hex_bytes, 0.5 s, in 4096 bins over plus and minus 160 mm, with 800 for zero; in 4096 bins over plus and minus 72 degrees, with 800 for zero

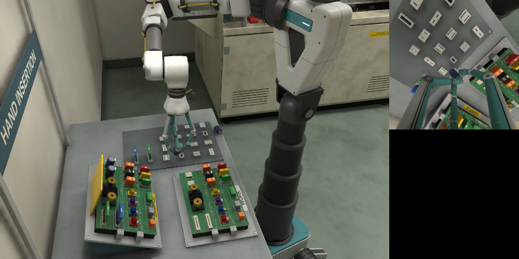R -69 817 955, -4 99 -10, 38 -8 -92, 26, tips 0 19 187, 16 11 201, -17 9 201. Base. Camera 892, 0 61 79, 100 1 0

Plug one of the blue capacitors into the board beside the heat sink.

7DFCDF8B4549823862F11800800800800800800800800800800800800
